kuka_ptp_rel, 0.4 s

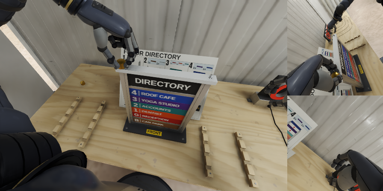R joints 103 76 -96 132 45 -57 57, 527 -266 233, 41 -3 -91, 90 20 39, 24, tips 15 27 124, 24 66 125, 7 67 125, -10 40 67, -21 39 59. L joints 118 72 -75 125 123 -80 1, 352 198 354, 0 0 -100, -47 88 0, 10, tips 26 -41 122, 22 -64 125, 5 -67 125, -9 -34 65, -22 -42 51. Torso joints 575. Base. Head 23 50. Camera 123 30 543, 59 25 -76, 39 -92 0

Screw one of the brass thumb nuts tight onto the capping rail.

R: PTP_REL {A1 -0.03, A2 -0.44, A3 -0.02, A4 -0.16, A5 -0.10, A6 -0.22, A7 0.18}
R: GRIP(24.0)
L: PTP_REL {A1 -4.48, A2 -2.29, A3 1.67, A4 -5.43, A5 7.16, A6 -3.35, A7 -18.10}
L: GRIP(0.3)
L: SET_thumb({thumb_x -0.8, thumb_y 1.0, thumb_z 0.8})
SET_base({forward -0.2, left 0.0, turn_left -0.04})
